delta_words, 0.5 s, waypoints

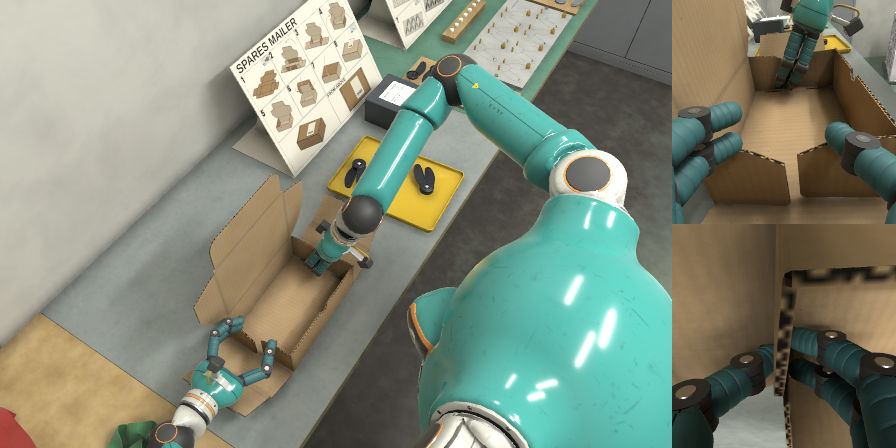R -45 1055 719, -37 91 20, -50 -1 -87, 3, tips 0 -10 146, 12 11 147, -12 10 147. L -157 1000 513, 46 16 87, 86 15 -48, 54, tips 0 36 145, 12 -35 146, -12 -36 147. Base. Camera 1881, 0 79 61, 100 1 0

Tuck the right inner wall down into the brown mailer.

R right 13 up 70 away 15 tipnear 5 tipright 4 open 20t500490500i500509500m500510500 L right 3 down 9 near 2 tipnear 1 tipleft 1 open 10t500511501i500500500m500501500 B500500500
